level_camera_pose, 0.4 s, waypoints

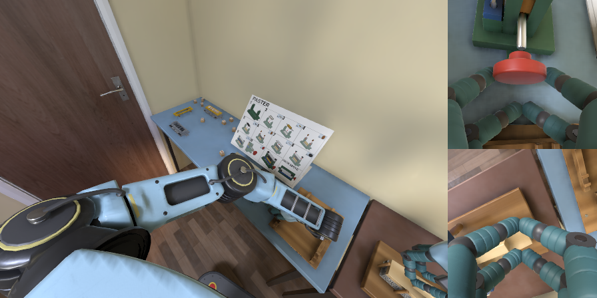R 441 446 42, 0 100 0, -29 0 96, 0, tips 19 -8 129, 19 4 128, -19 6 128, -19 -6 128. L 210 601 287, -32 72 62, 73 -24 64, 42, tips 19 27 131, 19 -31 131, -19 -7 125, -19 7 125. Base. Camera 637, 0 71 71, 100 0 0
R610612260500600500471500596000t500500500i500500500m500500500r500500500 L553650322468572562573476564042t500500500i500500500m500500500r500500500 B500500500

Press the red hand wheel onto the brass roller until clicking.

R610611260500600500471500596000t500507497i500489494m500489494r500511494 L552651323468572562573476564026t500465484i500552469m500523485r500478485
